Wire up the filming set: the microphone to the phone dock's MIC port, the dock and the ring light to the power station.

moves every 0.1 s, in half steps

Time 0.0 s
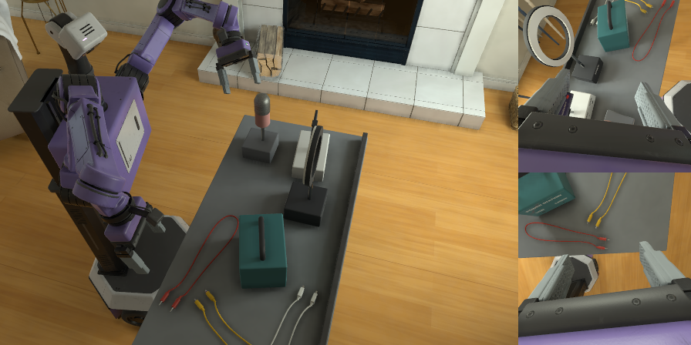C549 R438702370524597495483499402094e392656449 L485696505522564427410543511094e420686606

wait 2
R506502499
R515506498499498498500
R529512498495496496500
R539518497494494494500e502500495
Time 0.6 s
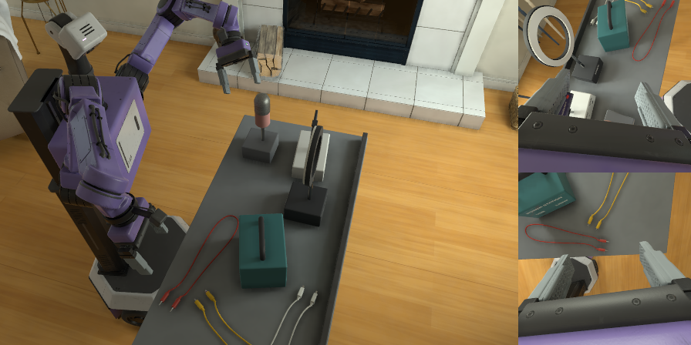C549 R441703369525597494484498401094e392656449 L485696505522564427410543511094e420686606

R551522497493492492500e502498492
R561526498492490490500e502498487
R571530500490488490500e509500491
R582536503488486486500e509500488
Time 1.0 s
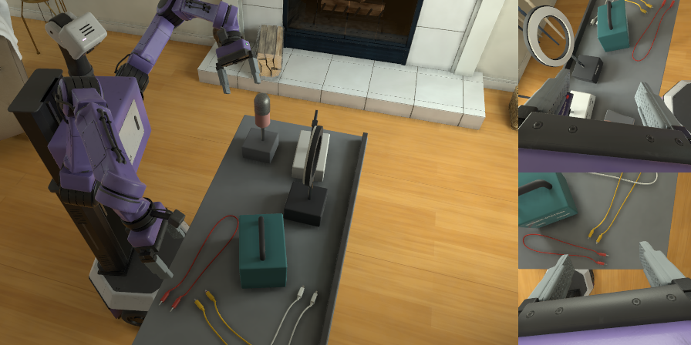C549 R451707369530595491489494401094e393656447 L484697505522564427410543511094e420686606

R592540506485484485500e511500487
R600542511484484484500e512502484
R604544515483482482500e514502483
R611546523481480478500e514502483
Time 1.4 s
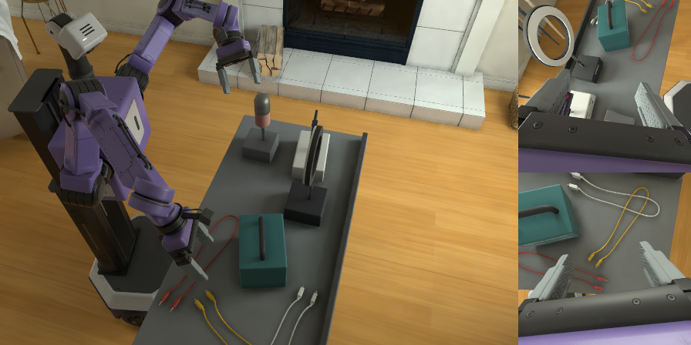C549 R469715371540590486498485401094e396656444 L485697505522564427410543511094e420686606

R615546530480480477500e514502483
R618544540478480473500e513502482
R617538547477482471500e513502482
R615532555478486469500e513502482
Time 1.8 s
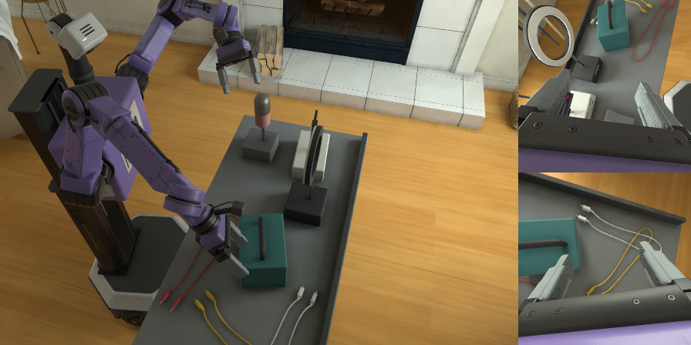C549 R490723377555581481507472404094e399657441 L485697505522564427410543511094e420686606

R607524557481492465500e514504483
R598516558486502462500e512504484
R583506550488514458500e511504487
R566498537495526455500
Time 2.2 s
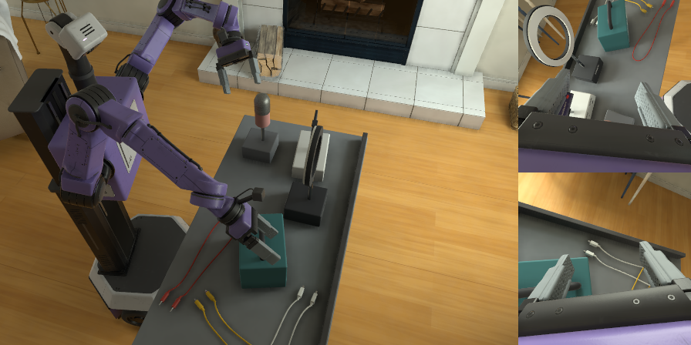C549 R509727387571565473500461408094e402658439 L485697505522565427410543511094e420686606

R545490519502540451500
R521488500510552449500e512504500
R497488481517564447500e512506505
R470490466518572446500e513506507
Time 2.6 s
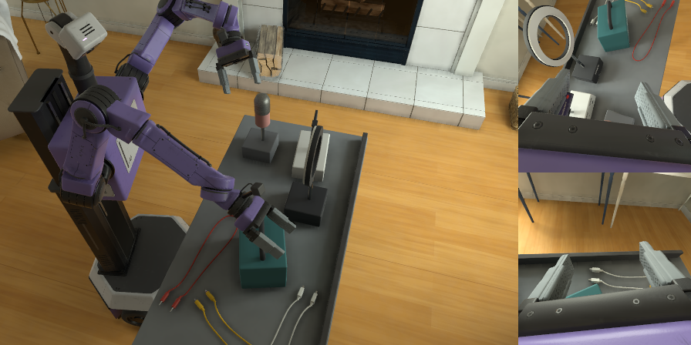C549 R514725388577543452462471412094e404658439 L485697505522565427410543511094e420686606

R445494455519580444500e513506511
R421498452517582445500e513506511
R405504457514582447500e514508508
R397508468511578453500e513508499
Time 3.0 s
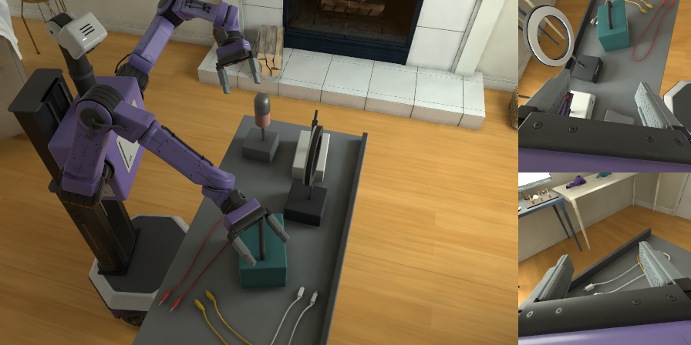C549 R504724381560528425423497437094e406659440 L485697505522565427410543511094e420686606

R400514480508574461500e515506485
R412514494506564474500e514504460
R432514506508554486500e514506430
R458508512514540501500e509508401
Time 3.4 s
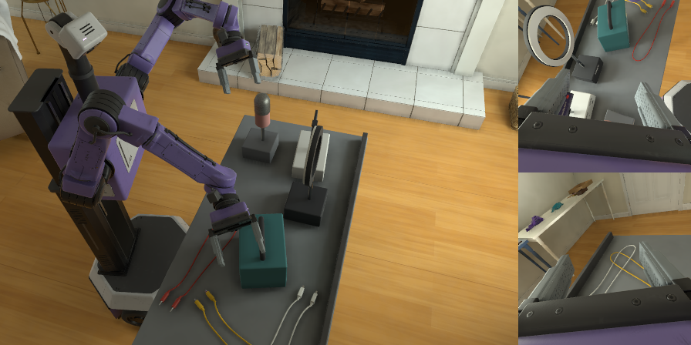C549 R485727379525522406404520479094e408660434 L485697505522564427410543511094e420686606

R482500508519528510500e502516384
R497490499524518514500e498522380
R499486489526512513500e492528386
R497484481527512512500e489532394
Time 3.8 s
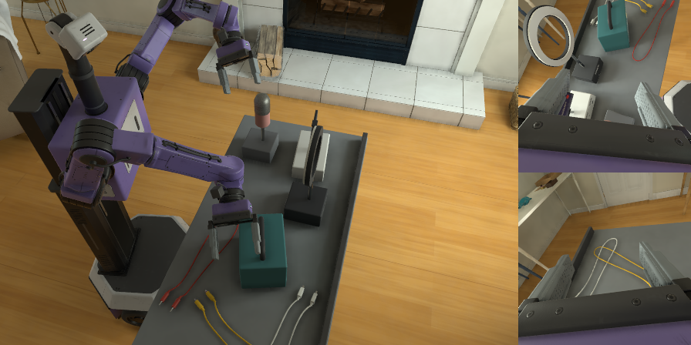C549 R483726380510537408401515496094e407663413 L485697505522564427410543511094e420686606

R490486478527512512500e488536404
R485488474528512510500e486540412
R483492473527512508500e484540422
R479494470527512508500e482540430
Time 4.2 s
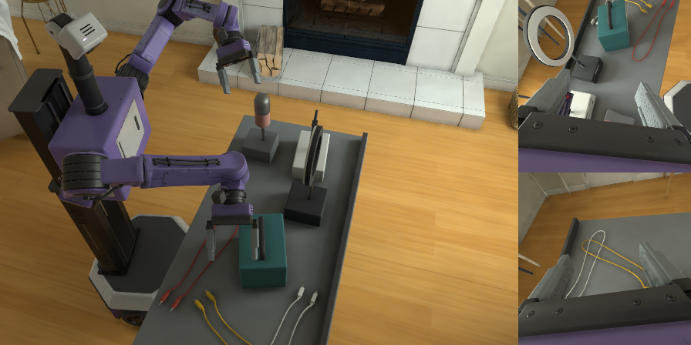C549 R481724375500553415400508505094e404670396 L485697505522564427410543511094e420686606

R477496471527512508500e485538440
R478498473526510506500e484534447
R480500477523510504500e485532456
R482500480520508503500e487528464
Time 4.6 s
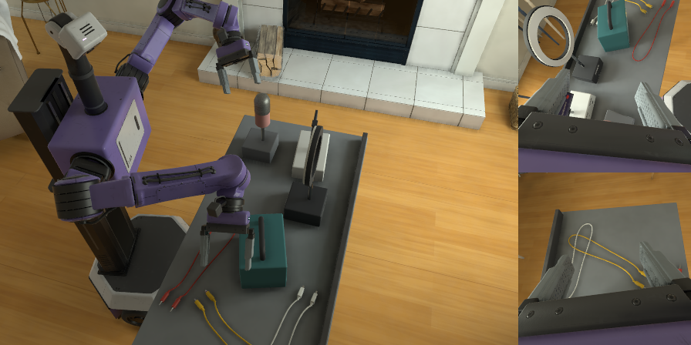C549 R477724370492567426401503513094e402677386 L485696505522564427410543511094e420686606

R484500484517506502500e489524472
R488500486513504502500e491518480
R491502491508504502500e495512487
R494502494
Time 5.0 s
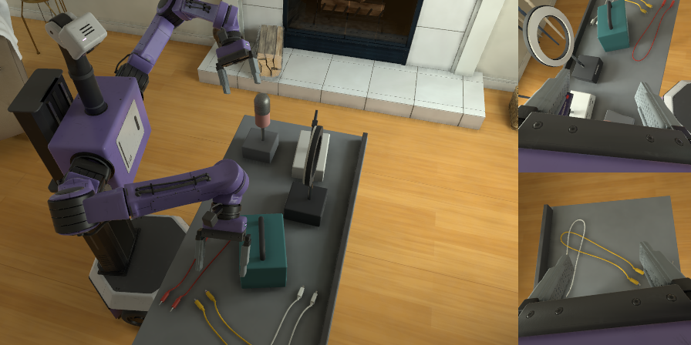C549 R474724368489573433401500516094e400681382 L485697505522564427410543511094e420686606

hold
R500500500
hold
hold
hold
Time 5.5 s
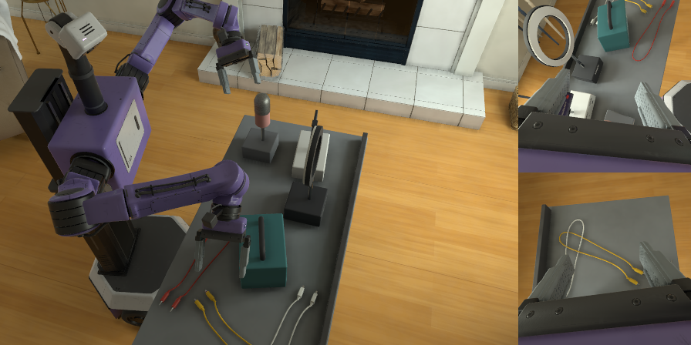C549 R474724367488573433401500517094e400681381 L485697505522564427410543511094e420686606

R489520509502504499500 L500506509490498503494
R476540518502506499500 L501512518480496504500
R462564530502510499500 L504520528469494506500
R454574537502512499500 L505522534464492506500
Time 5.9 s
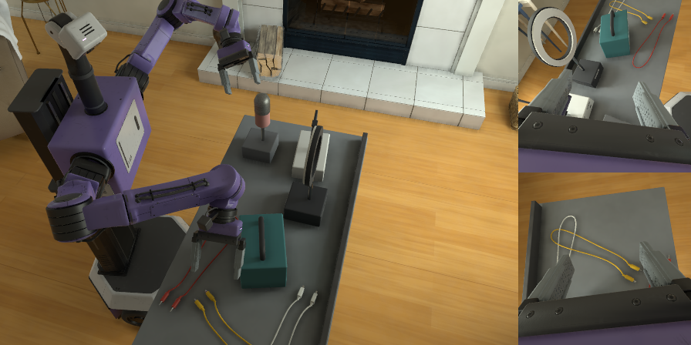C549 R469732371486574434402500521094e399683379 L485699508522555419409541503088e419691611

R447584541502514499500 L504526537460490506500
R443588541502514499500 L504526537457490505500
R440588540503516501500 L505526534456488504500
R439588538503516501500 L507526533458488503500
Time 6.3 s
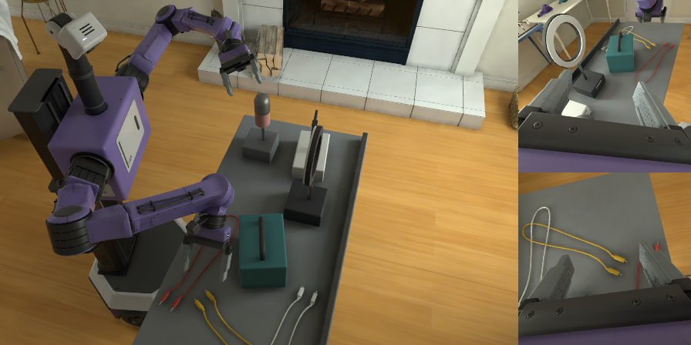C549 R459748378480574436405501530094e398689375 L486704515527533409408537486088e413704620

R435586536501516502500 L508526532458486503500
R435586536501514502500 L509524529460484502500
R437580535501514502500 L512522525461480499500
R442572532500512500500 L513520523463478500500
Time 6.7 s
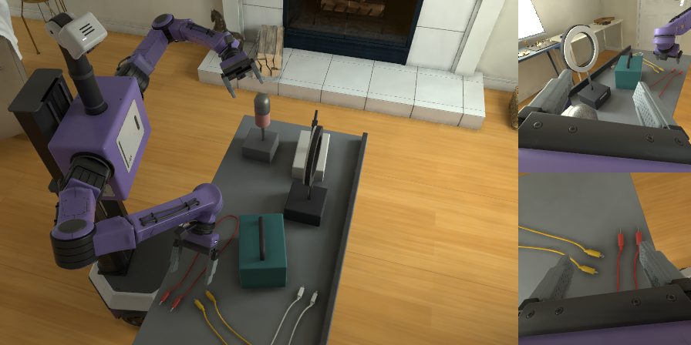C549 R448763385474574438408500538094e398696371 L488708520537509408411530467088e406715625

R452560524500510500500 L517518518464474501500
R462546519500508500500 L518514515468470504500
R479526512 L521510513473464506500
R490512506 L521508513480462509500
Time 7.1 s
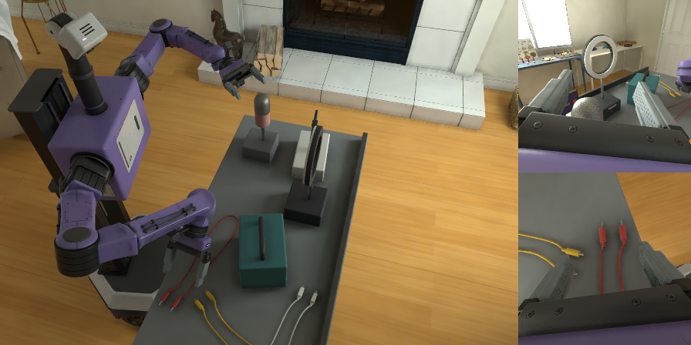C549 R441771388472574439409500542094e398701369 L491710523555493417419519445088e402721627

L521506513489460513500
L517502514494460517500
L513500511500462521500
L509504509505464522500
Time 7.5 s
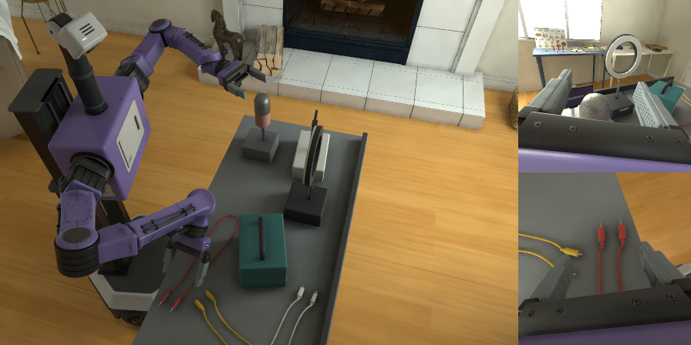C549 R441771388472574439409500542094e398701369 L494711525574498432433509426088e401721627

L506508506509464525500
L503508505510464526500
L499508503511466528500e531456485
L498510501512468530500
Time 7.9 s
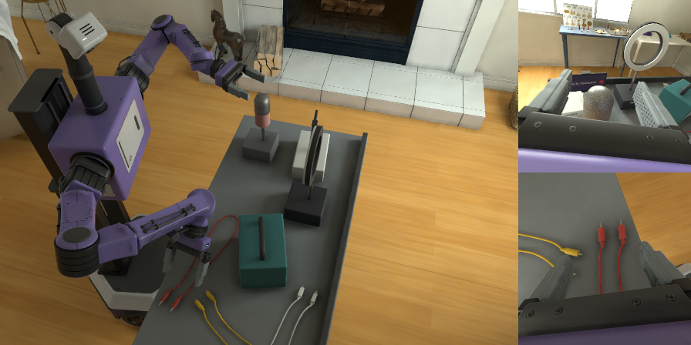C549 R441771388472574439409500542094e398701369 L495712526585515450449504414088e405716625

L497512499512468530500
L497514499510468531500
L495514498510468531500
L495514498508468532500
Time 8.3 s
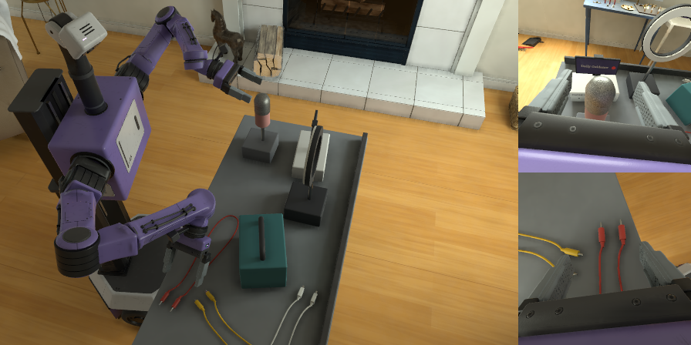C549 R441771388472574439409500542094e398701369 L494715525589535469466502406088e412705620

L494514497508470532500
L494514497507470533500
L494516497505470534500
L492516498504470532500
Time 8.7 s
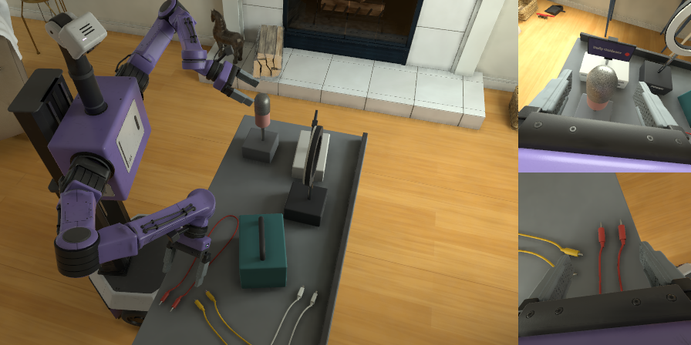C549 R441771388472574439409500542094e398701369 L493718525583554487485501401088e419694612

L494516497502472533500
L493514495501474531500
L494510497500478525500
L494508497499482519500
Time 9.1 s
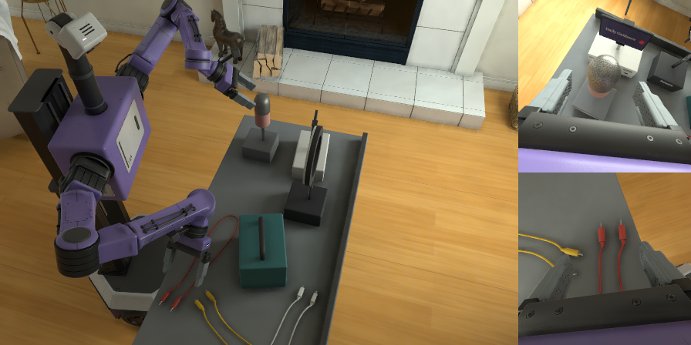C549 R441771388472574439409500542094e398701369 L492720524573568500500500400088e424686604

L497506499500488512500
hold
hold
hold
hold
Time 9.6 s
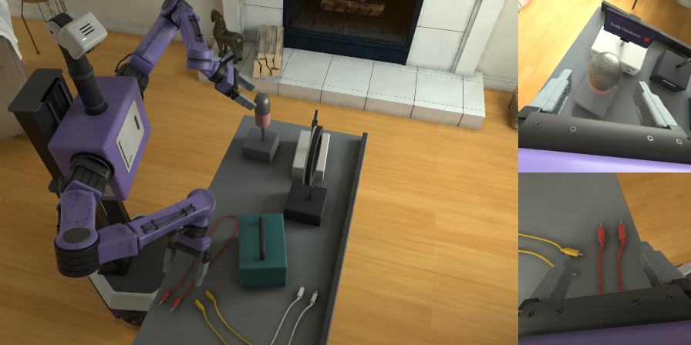C549 R441771388472574439409500542094e398701369 L492721524571571503504500400088e425685601

L513512502
L526526502
L540540503
L545544503
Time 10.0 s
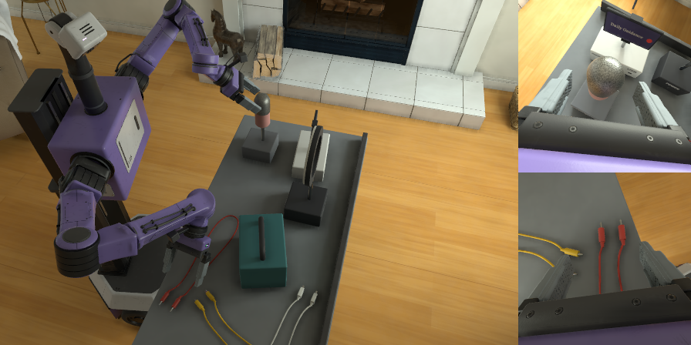C549 R441771388472574439409500542094e398701369 L496726524571571503504500400088e427686601

L543542504
L536536503
L528528501
L521520500
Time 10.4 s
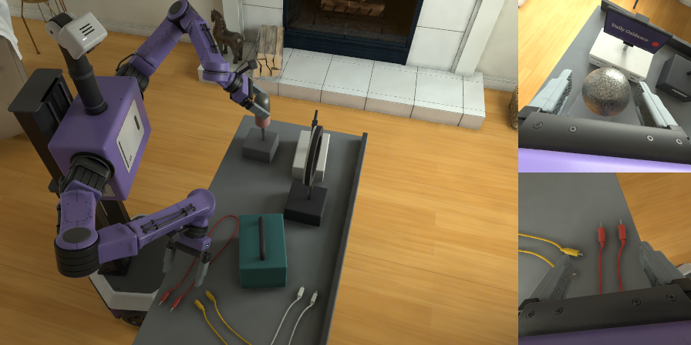C549 R441771388472574439409500542094e398701369 L503732525571571503504500400088e430689600

L512512500
hold
hold
L498498501500502500460
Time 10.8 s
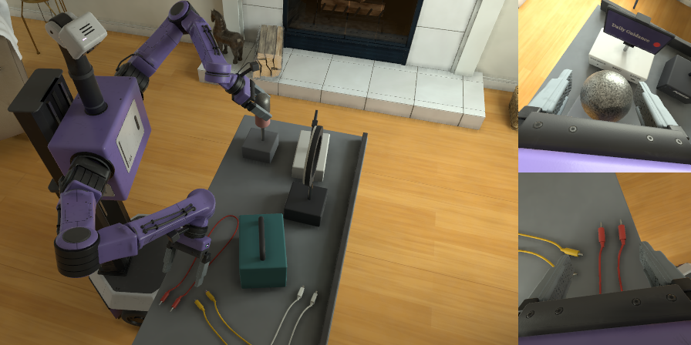C549 R441771388472574439409500542094e398701369 L504733525571571503504500400087e431690600

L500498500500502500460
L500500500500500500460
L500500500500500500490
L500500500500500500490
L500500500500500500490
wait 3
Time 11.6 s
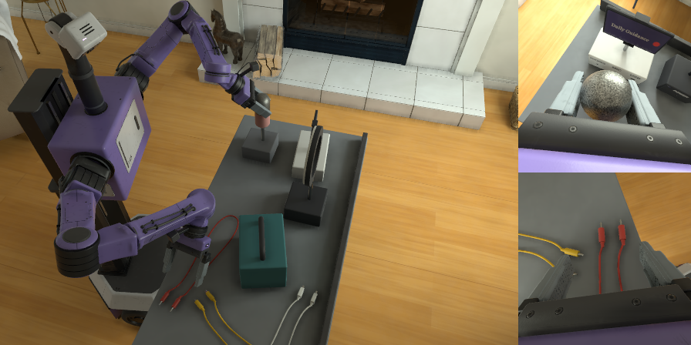C549 R441771388472574439409500542094e398701369 L504733525571571503504501400058e431690600

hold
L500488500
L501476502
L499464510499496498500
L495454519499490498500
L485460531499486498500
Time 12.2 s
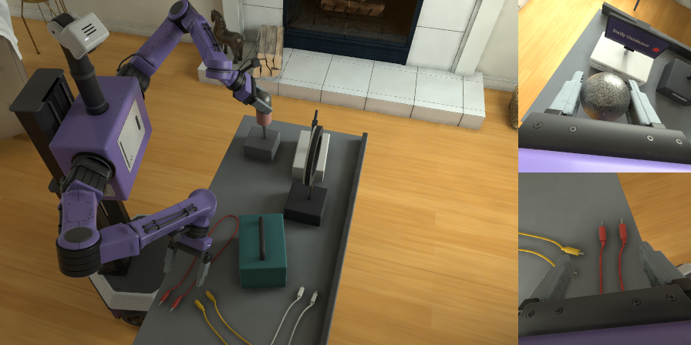C549 R442771388472574439409500542094e398701369 L505729526571570504506500400059e429689600

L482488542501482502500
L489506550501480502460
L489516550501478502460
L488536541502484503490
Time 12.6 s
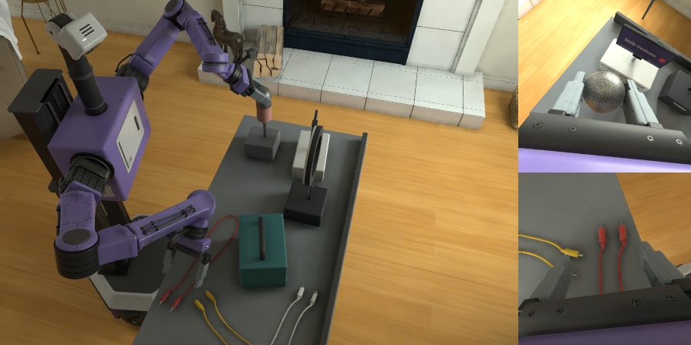C549 R441771388472574439409500542094e398701369 L503725532571569510517498401054e427688602

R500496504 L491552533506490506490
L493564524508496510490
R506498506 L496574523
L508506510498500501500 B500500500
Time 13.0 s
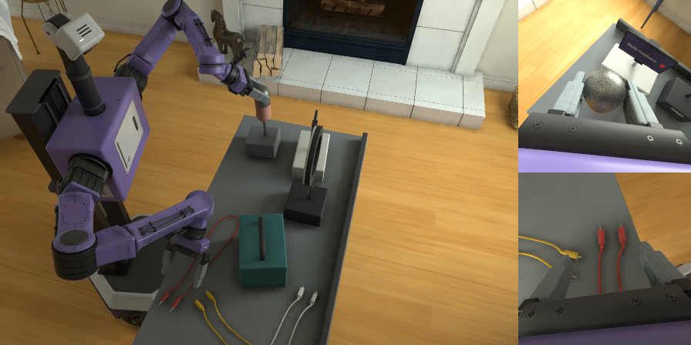C549 R441771387472575440409500542094e398701369 L501726533575566511520494402054e426689604

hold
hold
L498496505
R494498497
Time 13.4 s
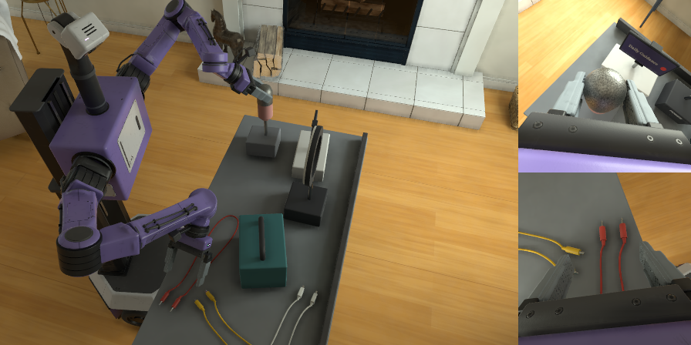C549 R442771389472574439409500542094e398701369 L503726534574567510520491402054e425690604

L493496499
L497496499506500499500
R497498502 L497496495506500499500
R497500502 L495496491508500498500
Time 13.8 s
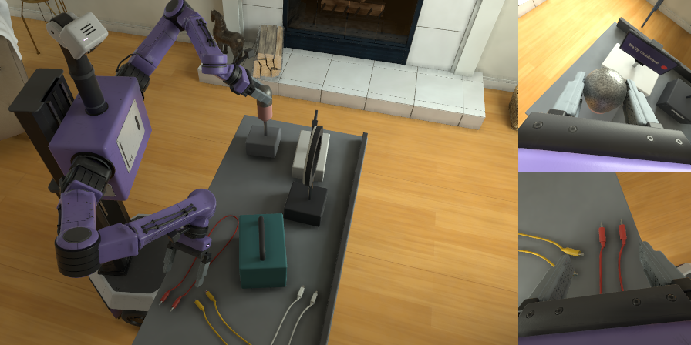C549 R442771388472574439409500542094e398701369 L503727533574567511520494402054e426689603

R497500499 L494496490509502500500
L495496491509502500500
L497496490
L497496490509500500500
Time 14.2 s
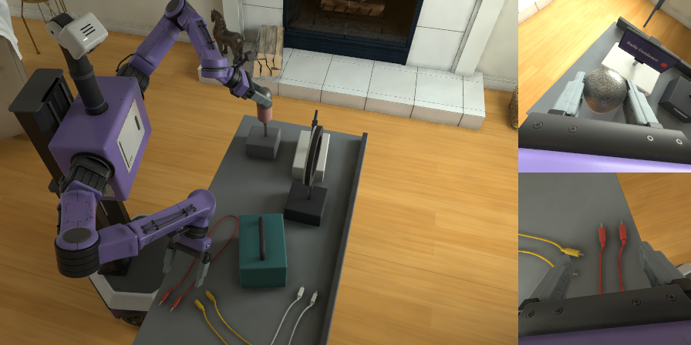C549 R442771388472574439409500542094e398701369 L503727531574566513520498402054e428687600

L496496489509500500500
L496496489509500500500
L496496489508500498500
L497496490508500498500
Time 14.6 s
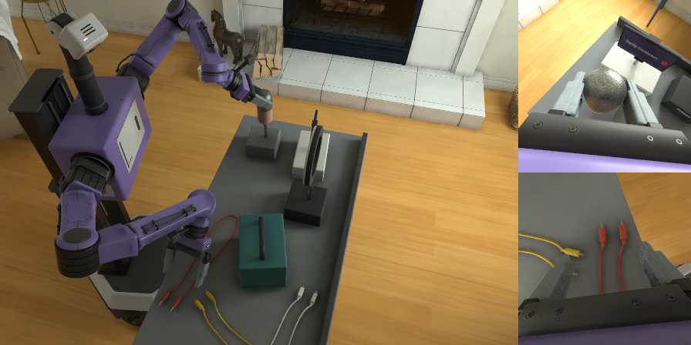C549 R442771388472574439409500542094e398701369 L503728529573566516520502402054e429685597

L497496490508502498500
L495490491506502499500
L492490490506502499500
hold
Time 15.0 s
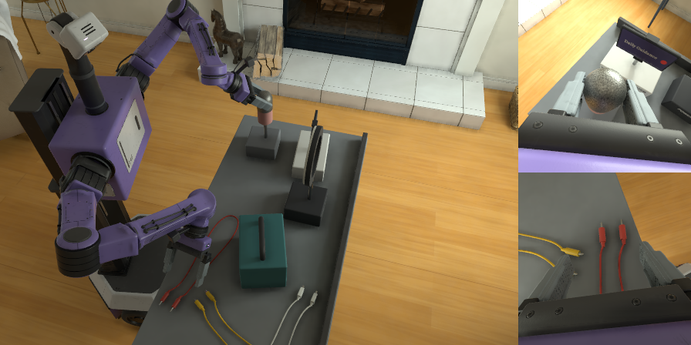C549 R442771388472574439409500542094e398701369 L503728527574565518520504402054e430684595

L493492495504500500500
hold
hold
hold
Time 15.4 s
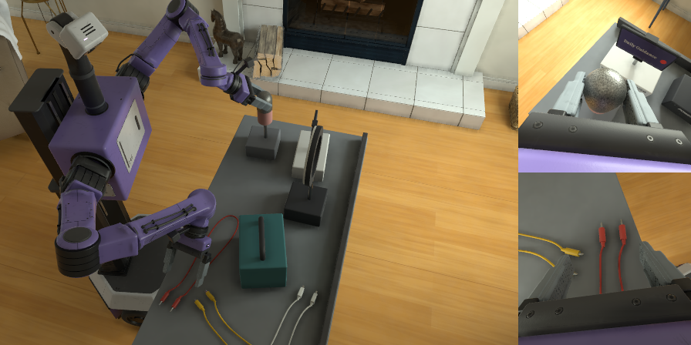C549 R442771388472574439409500542094e398701369 L503728527574565519520505402054e430683594

L496498500503502501534
hold
hold
hold
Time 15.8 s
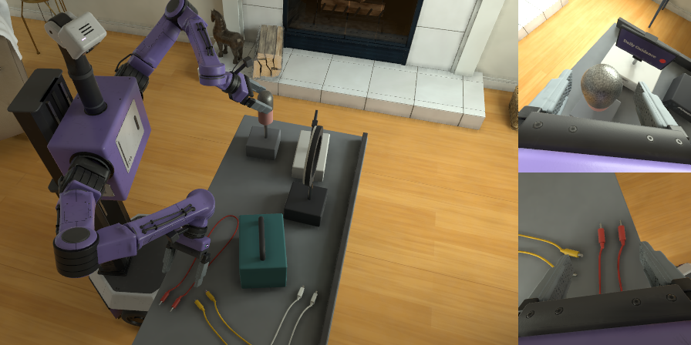C549 R441771388472574439409500542094e398701369 L502727527574565519520506402088e430683594

L492496498
L476482493500498500500
L455472488500492500500
L438472484498482501500
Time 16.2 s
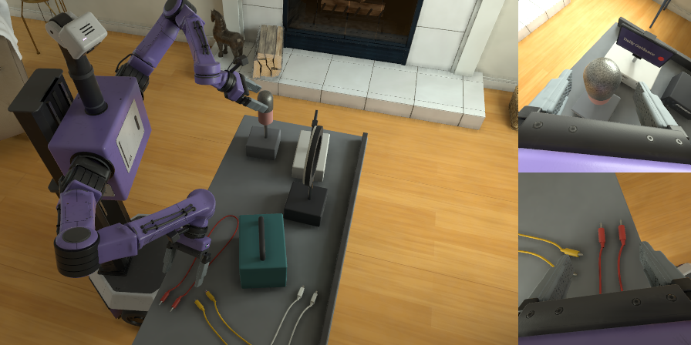C549 R441771388472574439409500542094e398701369 L497724526573565521522506403088e429681593

L441488480497472502500
L456514479497464502500
L475538480496458505462
L490554478496458505500
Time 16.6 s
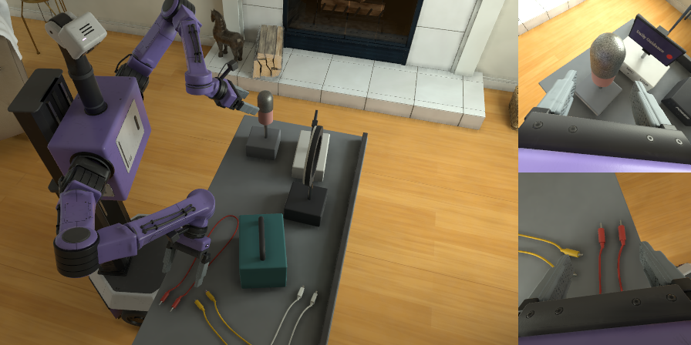C549 R441771388472574439409500542094e398701369 L490727522566567535543504410061e430676584

L500560475495458503500
L504564470494458501500
L507566464494458501500
L510570460494458501500
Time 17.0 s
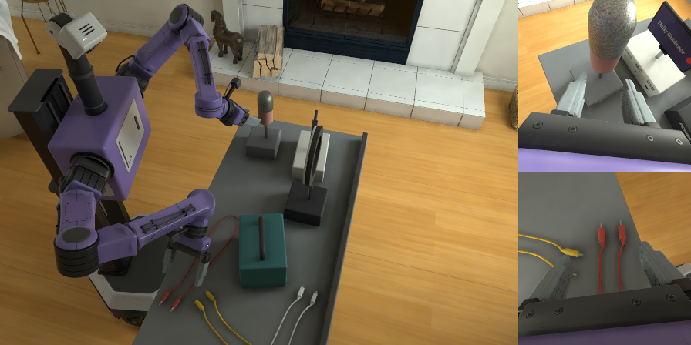C549 R441771388472574439409500542094e398701369 L491738516554569549566502425050e438678569

L513572458494458501500
L515572457494458501500
L514570460494458501500
L515570464494460501500
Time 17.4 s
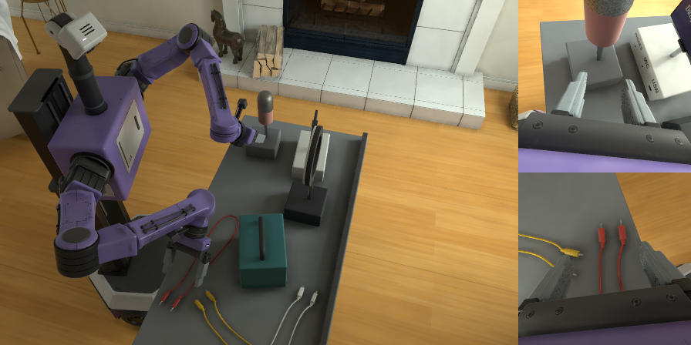C549 R441771388472574439409500542094e398701369 L493752509538571559584500445050e445686553

L514570472494460501500
L514570481494460501500
L516570491494458501500
L518570499494458501500
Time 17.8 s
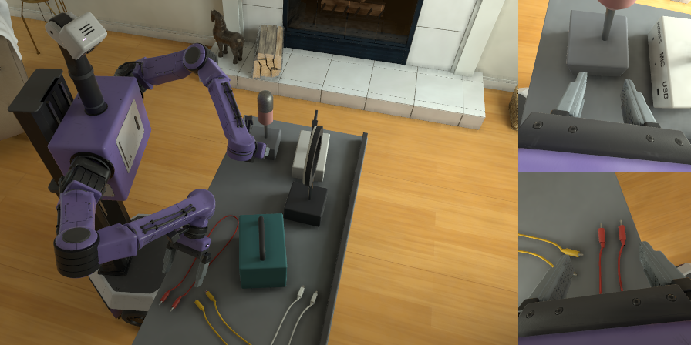C549 R441771388472574439409500542094e398701369 L496764505521574564595500470050e450697543

L516568505494460501500
L514566508494462501500
L512558509494466501500
L510546510493472499500
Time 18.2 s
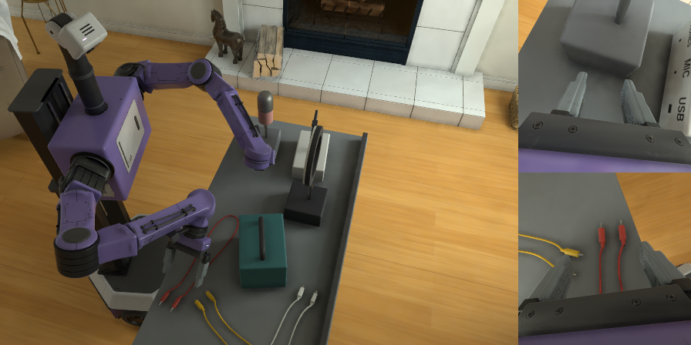C549 R441771388472574439409500542094e398701369 L499776506504576565600500493050e452708538

L508530507496482500500
L505516504
hold
hold
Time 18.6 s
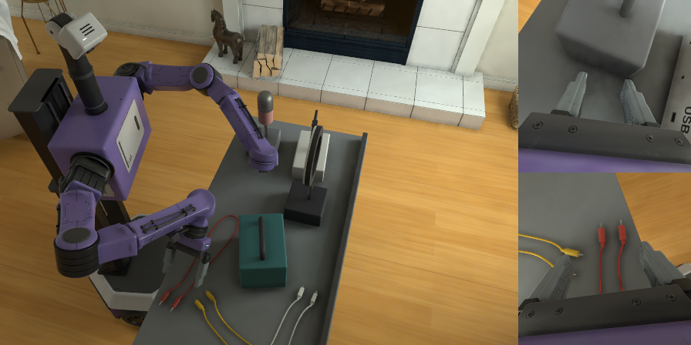C549 R441771388472574439409500542094e398701369 L499779507501577564600500499050e453712538

hold
L497498515
L495498528502500499500
L494498535
L495496532499500498500
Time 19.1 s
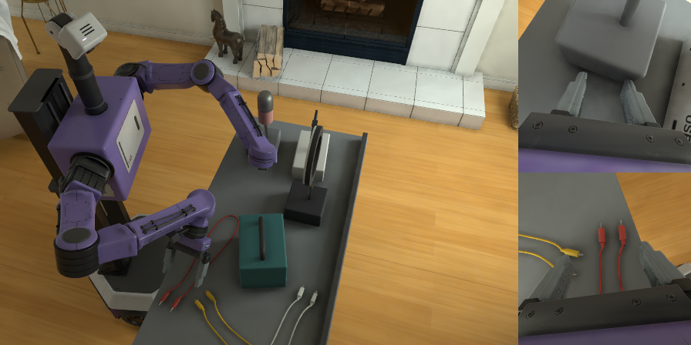C549 R441771388472574439409500542094e398701369 L499779510502577564600500498050e453710541

L497496536
L496498539
R499496507 L495498541
L495498544501494502500
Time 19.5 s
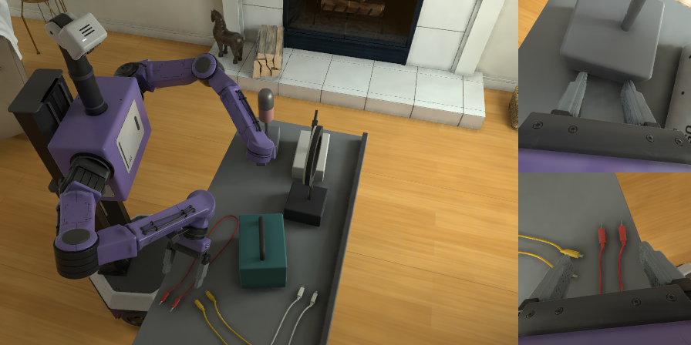C549 R441771388472574439410500543094e398701369 L498778514503577563600499497050e454709547

L497498540
L498500538
L499502530
hold
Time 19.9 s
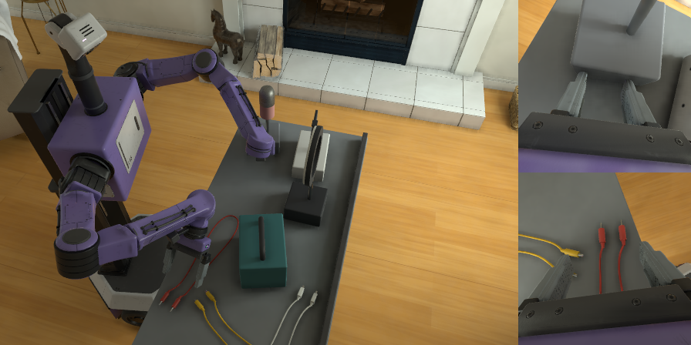C549 R441771388472574439409500542094e398701369 L497778519502578563600500497050e454707552

R499498503 L502502515
hold
hold
hold
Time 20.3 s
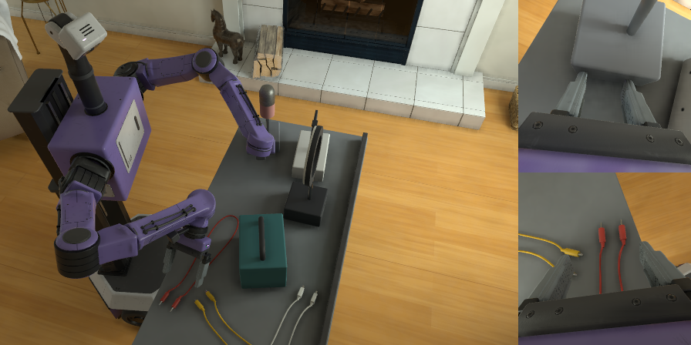C549 R441771388472574439409500542094e398701369 L498778519501578563600500498050e454707552

R498504492497504502460 L504482503504504500500
R498510483494506501460 L509460495504512500500
R498514476492508502460 L526436490504524500500
R498514476494508501467 L541424487503532501500
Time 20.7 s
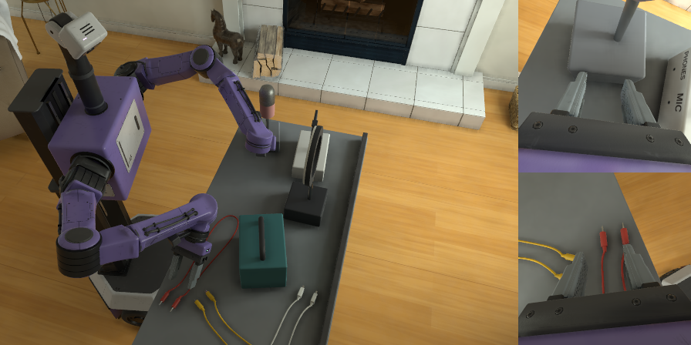C549 R441773385469572438411501546038e399701369 L500770519508576564599500488050e453704551

R498508483497506502500 L554418491502538503500
R498504492 L557420496502542503460
L560424501502544503460
L558428507501544502460
